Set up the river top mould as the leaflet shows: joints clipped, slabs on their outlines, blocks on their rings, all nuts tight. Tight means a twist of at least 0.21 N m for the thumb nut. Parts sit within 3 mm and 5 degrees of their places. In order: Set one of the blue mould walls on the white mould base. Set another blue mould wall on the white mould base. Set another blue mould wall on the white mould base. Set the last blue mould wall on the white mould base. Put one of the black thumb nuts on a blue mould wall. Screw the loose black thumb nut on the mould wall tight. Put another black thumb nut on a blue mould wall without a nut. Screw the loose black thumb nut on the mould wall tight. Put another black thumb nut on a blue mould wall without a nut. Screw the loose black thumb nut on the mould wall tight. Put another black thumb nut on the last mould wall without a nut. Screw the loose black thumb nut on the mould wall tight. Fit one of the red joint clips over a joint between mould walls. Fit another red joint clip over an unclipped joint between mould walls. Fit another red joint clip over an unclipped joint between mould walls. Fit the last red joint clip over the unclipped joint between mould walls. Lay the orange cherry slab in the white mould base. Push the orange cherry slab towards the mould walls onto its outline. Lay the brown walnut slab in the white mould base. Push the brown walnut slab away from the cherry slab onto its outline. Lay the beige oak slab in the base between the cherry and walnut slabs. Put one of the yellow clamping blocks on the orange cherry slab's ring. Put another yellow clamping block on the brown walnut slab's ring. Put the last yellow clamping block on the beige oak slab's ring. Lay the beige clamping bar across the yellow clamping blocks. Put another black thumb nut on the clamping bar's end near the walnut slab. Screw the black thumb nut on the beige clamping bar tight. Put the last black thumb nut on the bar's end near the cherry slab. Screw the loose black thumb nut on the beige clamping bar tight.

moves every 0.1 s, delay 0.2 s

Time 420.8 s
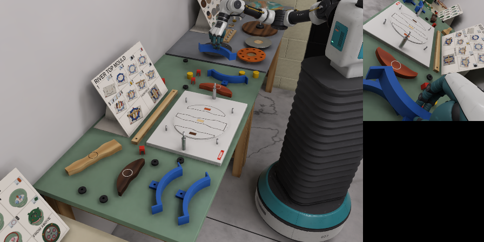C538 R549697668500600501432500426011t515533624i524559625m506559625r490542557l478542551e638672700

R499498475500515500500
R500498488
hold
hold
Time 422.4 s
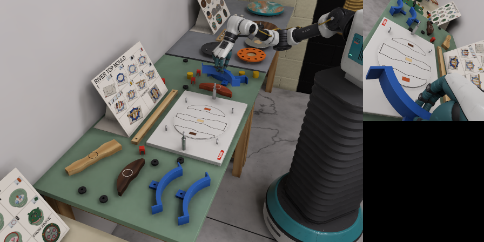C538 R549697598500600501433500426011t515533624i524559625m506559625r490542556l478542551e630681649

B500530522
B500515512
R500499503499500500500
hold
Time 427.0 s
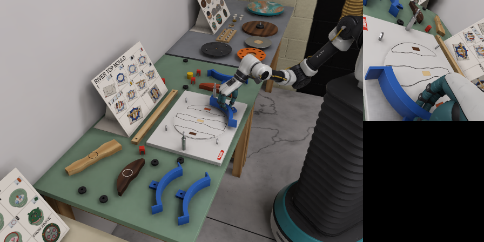C538 R551723567497600499407497464011t515533624i524558625m506559625r490543556l478542551e643706605

R502500499501501501500
R502502499
R502504499501501501500
R501504500
R501503499
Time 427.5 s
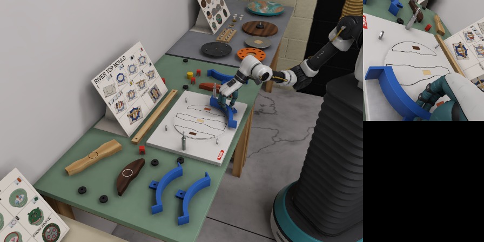C538 R551724567497600499406497465011t515533624i524558625m506559625r490543556l478542551e644707604

R500501499
R499499499
R498499498
hold
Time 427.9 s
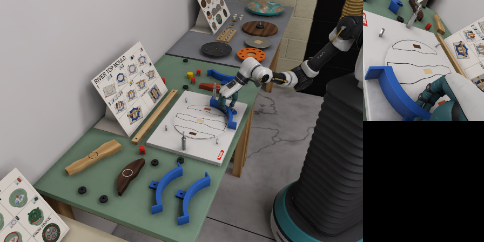C538 R551726567496600500406496465011t515533624i524558625m506559625r490543556l478542551e644708603

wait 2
Rt501511497i499495498m500495498
R500498499t499500500i500499500m500499500
Rt500498500i500502500m500502500
R500496499t500496500i500504500m500504500
R500491499500500499500t500497500i500505500m500505500
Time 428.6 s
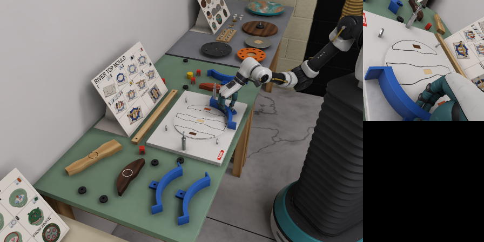C538 R550725567496600500406496465014t514530624i524559625m506559625r490543556l478542551e644708603

R500484499501500498500m500504500
R501479499501500498500i500503500m500503500r500500501l500500501
R501478499500500498500i500502500m500502500r500498503l500499504
R501484500500500498500t501500500i500502500m500502500r500499503l500499503
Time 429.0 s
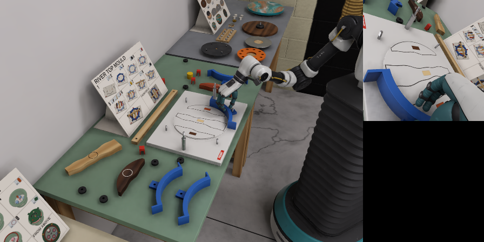C538 R550722567498600500406498465021t514527624i524563625m506564625r490543556l478542551e641706602

Rr500498506l501498505
Rl500500503
Rr500500504l500500503
Ri500501500r500500502l500500502
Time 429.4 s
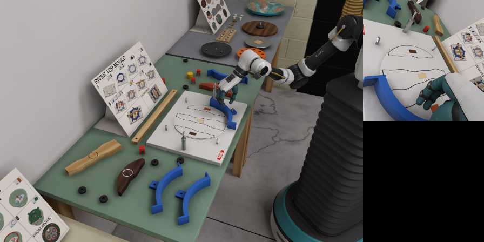C538 R550717567500600500406500465023t515527624i524565625m506566625r490541561l478540556e638705602

R501493499t500495500i500506500m500505500r500500502
R501482499
R501470499500506500500r500500502l501500501
R501463499500517500500
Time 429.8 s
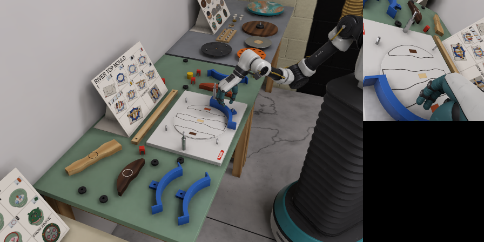C538 R550715567500600500406500465031t515524624i524570625m506570625r490541565l478540558e637704602

R501467499500525500500l500499501
R501478498500529500500l500499501
R501489499501527500500
R501496499501523500500
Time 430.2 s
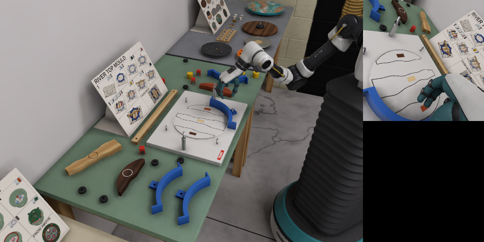C538 R550704567500600500401500488034t515522624i524571625m506571625r490541566l479539559e633704591

R501498500501515500500
hold
R502498500
hold
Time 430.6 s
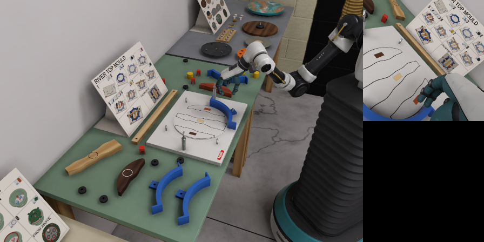C538 R550703567500600500401500515034t515522624i524571625m506571625r490541566l479539560e633704583

hold
hold
B503501502
B509504505
B516508508
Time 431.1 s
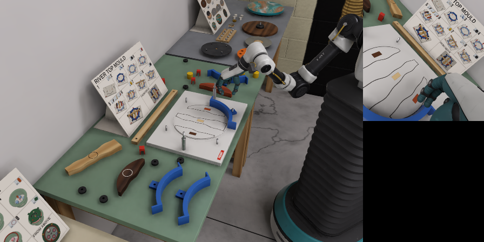C538 R550702566500600500401500515034t515522624i524571625m506571625r490541566l479539560e633704582

B523511511
B529514514
B534517516
B539519519
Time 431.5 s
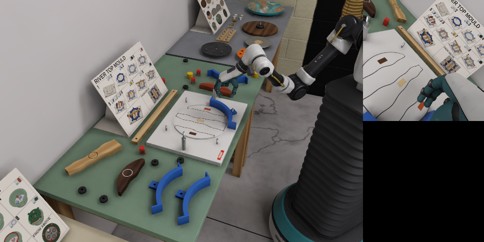C538 R545702556500600500401500513034t515522624i524571625m506571625r490541566l479539560e626704571

B543521521
B546523523
B549524524
B551525525
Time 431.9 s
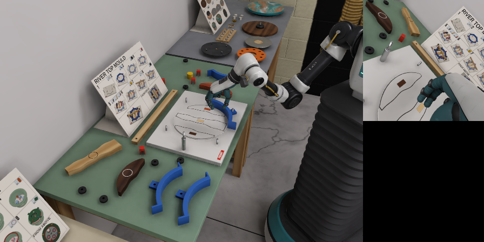C538 R533702532500600500400500507034t515522624i524571625m506571625r490541566l479539560e613704551

B550525525
B550525525
B549524524
B546522523
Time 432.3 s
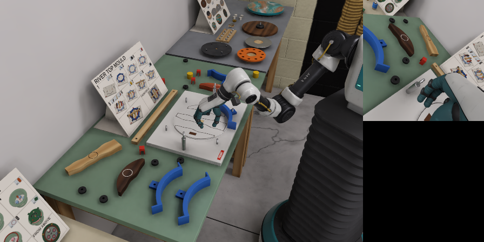C538 R520703500500600500400500500034t515522624i524571625m506571625r490541566l479539560e598704525

B543521521
B540520519
B536517517
B530514515
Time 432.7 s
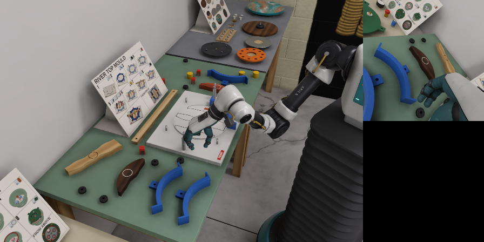C538 R510703468500600500400500492034t515522624i524571625m506571625r490541566l479539560e587704502

B525512513
B518509509
B511505505
hold
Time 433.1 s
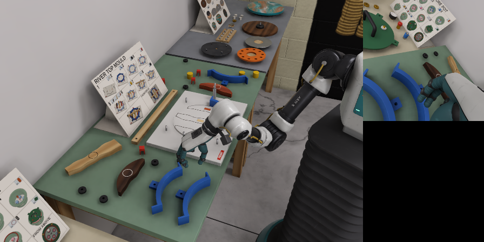C538 R506703451500600501401500489034t515522624i524571625m506571625r490541566l479539560e582704489

hold
hold
hold
hold
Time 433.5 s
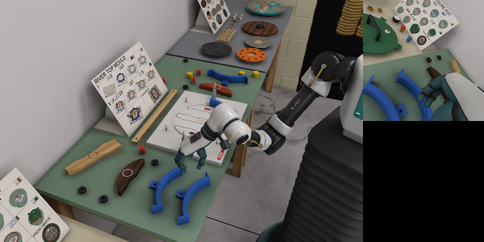C538 R505702450500600500401500488034t515522624i524571625m506571625r490541566l479539560e581704487

R489499501500506500500
R476498506500513500500
R461498512500521500500
R453500513500526500500
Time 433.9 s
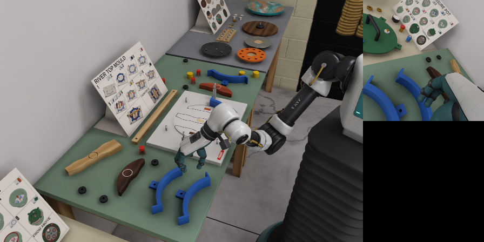C538 R501703451500600500400500496034t515522624i524571625m506571625r490541566l479539560e579703486

R451508513500528501500
R455518512501526501500
R470532508501517501500
R483540505500510501500
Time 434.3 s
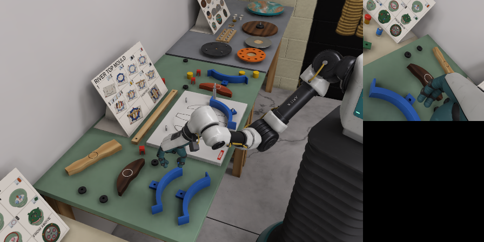C538 R482706456501600500405501531034t515522624i524571625m506571625r490541566l479539560e570694481

R495540502
R500530501
R503517500
hold
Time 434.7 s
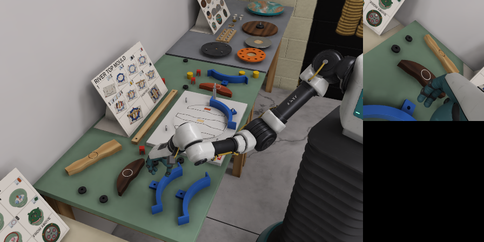C538 R477720457500600500408500539034t515522624i524572625m506571625r490541566l479539560e571695481

hold
hold
R501498500
R501499500
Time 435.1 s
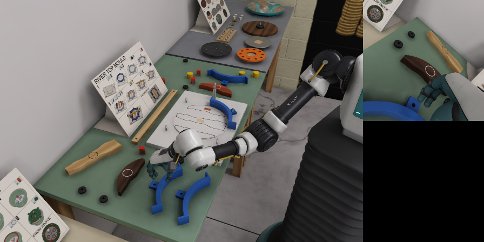C538 R478723457500600500408500539034t515522624i524572625m506571625r490541566l479539560e571696481

R501501500
R501503501
R501504501
R501504501
R502504500
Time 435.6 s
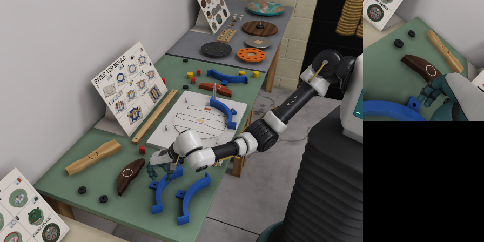C538 R477724457500600500408500539034t515522624i524572625m506571625r490541566l479539560e572696482

R502504500
R502503500
R501503500
R501503500
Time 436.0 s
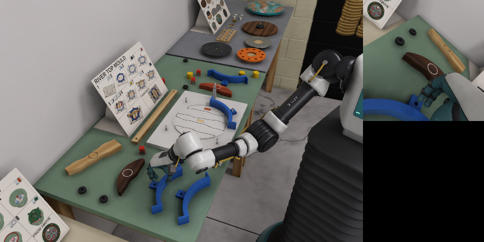C538 R478727458500600500408500539034t515522624i524572625m506571625r490541566l479539560e572696482

R501504500
R502504500
R502504500
R502503500
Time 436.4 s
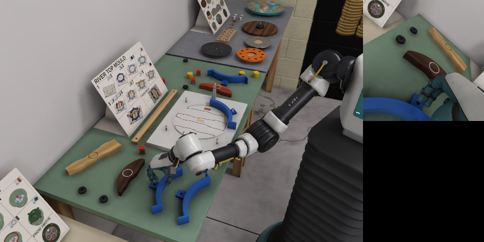C538 R477729458500600500408500539034t515522624i524572625m506571625r490541566l479539560e572697482

R501502500
hold
hold
hold
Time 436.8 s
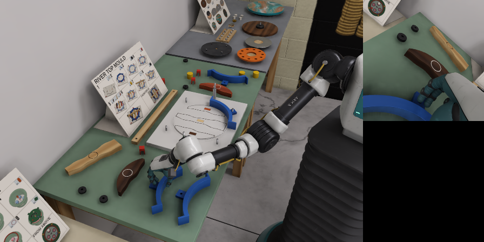C538 R477731458500600500408500539034t515522624i524572625m506571625r490541566l479539560e573697482

Rt500505500i500496500m500496500
hold
Rm500495500
Rt500504500i500496500m500495500
Rt500504500
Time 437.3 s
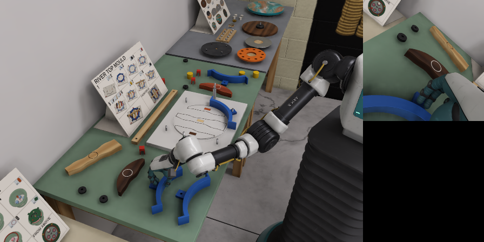C538 R477731458500600500408500539025t515527624i524568625m506566625r490541566l479539560e573697482

Ri500496500m500495500
Rt500504500i500496500m500495500
Rt500504500i500496500m500495500
Rt500504500i500496500m500495500
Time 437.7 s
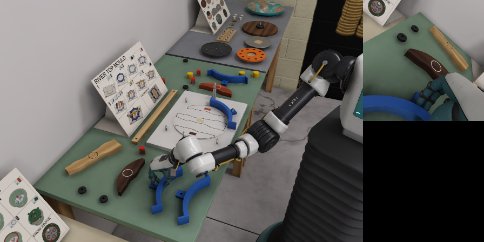C538 R477731458500600500408500539016t515531624i524563625m506561625r490541566l479539560e573697482

Rt500499500i500496500m501500500
Ri500496501
Ri500496500m500500499
Rt501510497i499498498m499495498r500500499l500500499
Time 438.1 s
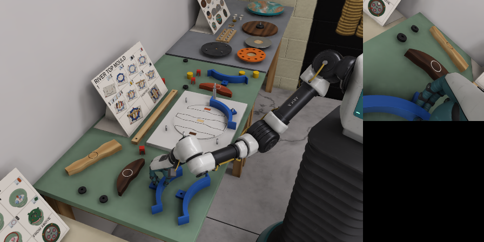C538 R477731458500600500408500539014t515530625i524559626m507560625r490541566l479539560e573697482

Rt501519495i498494497m499491497r500500497l501500497
Rt502525491i498491496m499489495
Rt502523492m499489495r500500497l501501497
R501492500i498489496m499488495r500500497l501500497
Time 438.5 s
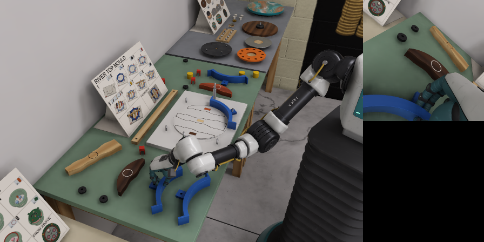C538 R477731458500600500408500539010t515534624i523559625m506558625r490541564l479539557e573697482

R501480500t502521492
R501463500r500500497l500500498
R501450500
R501444499r500500497l500500498
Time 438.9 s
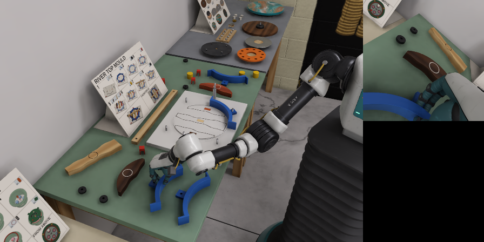C538 R477724458500600500408500539010t515533624i523559625m506558625r490540561l479539555e572696482

R501444500
R501449500i499490496r500501497l500501498
R501459500
R502473500
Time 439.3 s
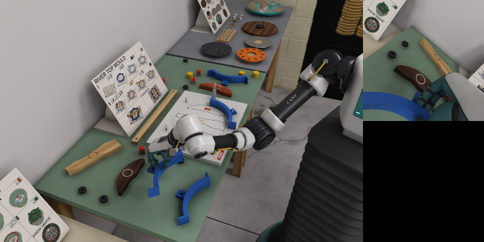C538 R477702457500600500408500539010t515533624i524559625m506558625r491541557l479540552e566690479

R502485500t501522492m500489494r499501499l500501499
hold
hold
hold
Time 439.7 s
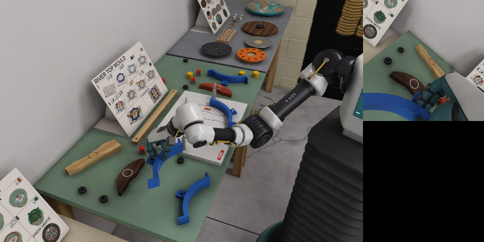C538 R477697458500600500408500539010t515533624i524558625m506558625r490542556l478541551e564688478

B500500497
B501499490
B502499479
B503498467
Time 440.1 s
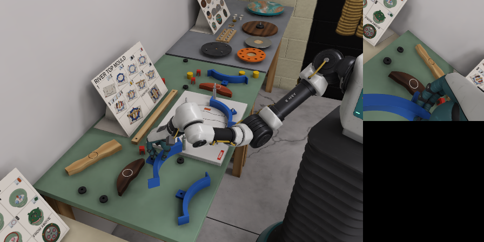C538 R477697459500600500408500540010t515533624i524558625m507558625r490542556l478541551e564688479

B503497456
Ri498491497m499488494r500501499l500501500 B504496446
B505496438
B506496432
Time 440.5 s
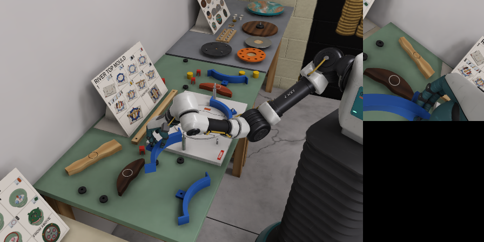C538 R476697486500600500415500553010t515533624i524558625m507558625r490542556l478542551e565688491

B506495425
B506495422
B506494418
B506494419
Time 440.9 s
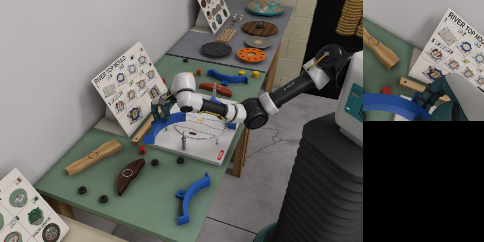C538 R481697526500600500429500570010t515533624i524558625m507558625r490543556l478542551e568688510

B506495421
B506495424
B505495428
B505496437
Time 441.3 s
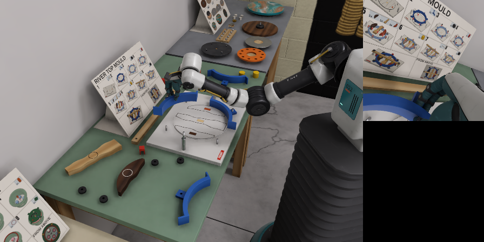C538 R493697561500600500445500583010t515533624i524558625m507558625r490543556l478542551e577688530

B504497444
B504497453
B503497463
R501498499 B502498474
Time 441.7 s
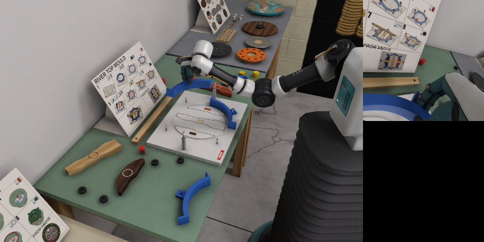C538 R509697587500600500459500591010t515533624i524558625m507558625r490543556l478542551e586688543

B501499486
hold
hold
Ri498492497
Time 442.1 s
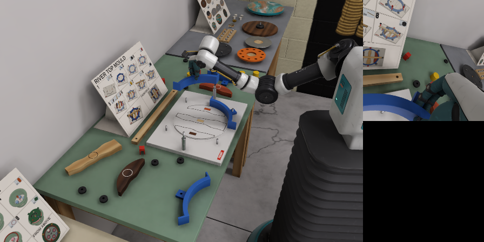C538 R514698595500600500464500593010t515533624i524558625m507558625r490543556l478542551e589688547

hold
hold
R490501492500498499500
R480506484500497499500
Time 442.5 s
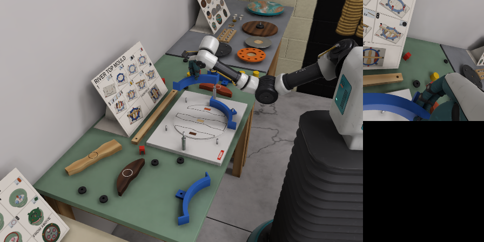C538 R514698595500600500464500593010t515533624i523559625m507558625r490543556l478542551e589688546

R477521481499496499500
R483535485500497499500
R491539492
R498531496t500522491i499492497m498487493
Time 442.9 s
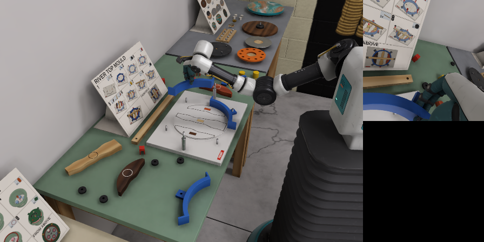C538 R505708589502600500460501591010t515533624i523559625m507558625r490543556l478542551e586687541

R501517499
hold
hold
hold
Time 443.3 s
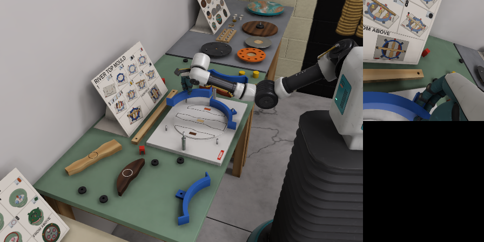C538 R505715589502600500460501591009t515534624i523559625m505557625r490543556l478542551e587689539

R501498498499499500500
R501501498499498501500
R501503499499497502500
R502503498
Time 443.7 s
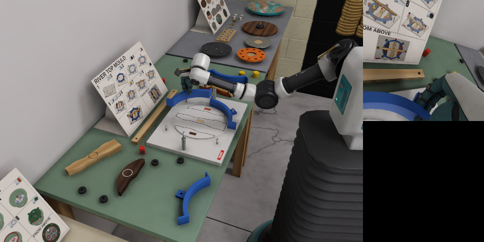C538 R505715588502600499458502591009t515534624i523559625m505557625r490543556l478542551e588689540

R503501496500498501500
R503501494
R503501494
R502502495
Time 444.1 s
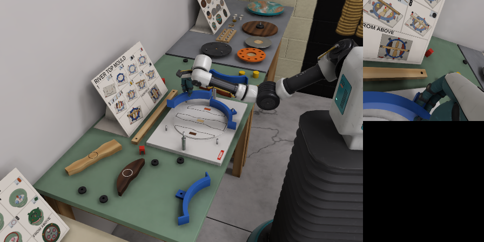C538 R505717588500600499456501590009t515534624i523559625m505557625r490543556l478542551e590691539

R502503497t499522492
R501504498
R501504499
R501504499
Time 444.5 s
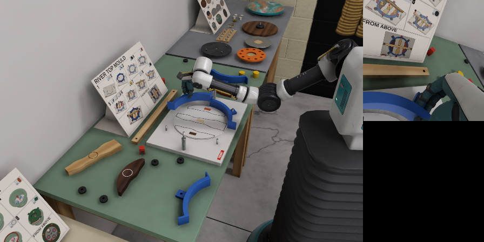C538 R506719586500600499456501590010t514533624i523559625m505558625r490543556l478542551e590692539

R501503499
R501503499
R501504500
R501504500
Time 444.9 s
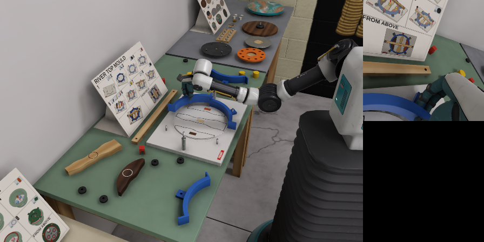C538 R506722587500600499456501590010t514533624i523559625m505557625r490543556l478542551e591693539

hold
hold
hold
R501498499
